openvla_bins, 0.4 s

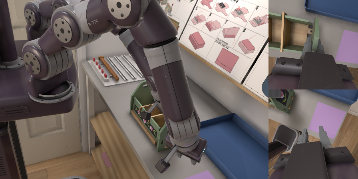R 153 188 754, 22 52 82, 82 35 -45, 34. L 143 127 972, 30 70 64, 43 50 -75, 14. Base. Camera 734, 7 -84 -53

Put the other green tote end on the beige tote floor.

128 128 128 128 128 128 91 124 122 136 128 128 128 3 128 128 128
